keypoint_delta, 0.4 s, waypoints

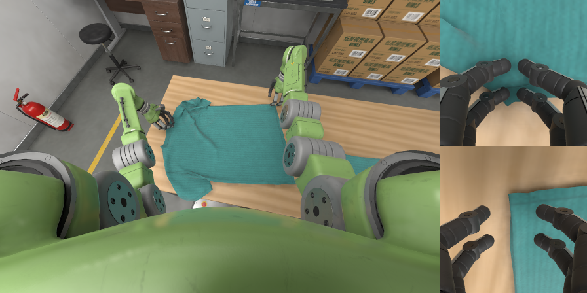R 306 657 583, -1 100 0, 1 0 -100, 48, tips 18 -32 147, 18 32 147, -18 32 147, -18 -32 147. L -279 690 439, 46 89 0, 0 0 -100, 6, tips 18 11 146, 18 -11 146, -18 -12 147, -18 12 147. Base. Head 0 66. Camera 1514, 0 91 40, 100 0 0

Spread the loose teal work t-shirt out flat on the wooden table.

R500500500500500505500500496t500500500i500500500m500500500r500500500 L482503493500499493500500502t500500500i500499501m500498501r500501500 B500500500 E500499
